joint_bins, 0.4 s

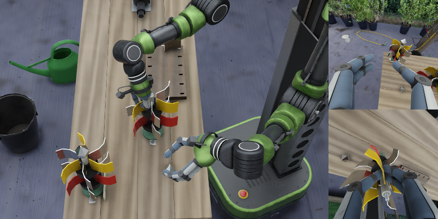R joints -14 22 75 33 -95 101, 570 -50 226, -3 -13 -99, 14 -98 12, 0, tips 0 -8 145, 12 6 146, -12 7 146. L joints 28 13 104 69 -104 47, 622 303 423, 78 -28 -56, -34 -94 0, 40, tips 0 29 145, 12 -28 147, -12 -28 147. Torso joints 840. Base. Camera 873 844 1543, -23 -52 -82, -91 41 -1

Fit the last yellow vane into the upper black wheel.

129 128 142 129 116 135 13 128 119 131 128 138 131 128 137 131 128 128 128 128 128 128 80 128 128 128 128 128 128 128 128 128 128 128 128 128
